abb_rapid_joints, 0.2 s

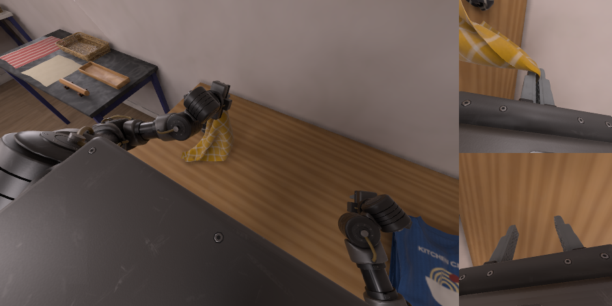R joints 14 18 -38 109 68 -94 42, 504 -258 972, 42 -7 -91, -86 -35 -37, 59. L joints 27 46 -47 133 35 -88 116, 552 321 1186, 83 16 -54, 55 -1 84, 2. Torso joints 945. Base. Head 31 57. Camera 109 37 1627, 46 28 -84, 52 -85 0
T_ROB_R: MoveAbsJ [13.7,17.5,-37.5,108.7,67.9,-94.1,41.8], vmax, fine, tool0;
T_ROB_R: g_MoveTo 59.5;
T_ROB_L: MoveAbsJ [27.2,45.8,-47.2,133.0,35.1,-88.1,115.7], vmax, fine, tool0;
T_ROB_L: g_MoveTo 2.3;
Set_torso [945.3];
Set_base [0.0,0.0,0.0];
Set_head [31.4,57.4];

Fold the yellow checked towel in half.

T_ROB_R: MoveAbsJ [13.7,17.6,-37.6,108.7,67.9,-94.1,41.8], vmax, fine, tool0;
T_ROB_L: MoveAbsJ [32.8,47.3,-50.6,133.0,27.2,-85.8,126.8], vmax, fine, tool0;
T_ROB_L: g_MoveTo 0.7;
Set_base [-0.2,0.0,0.0];
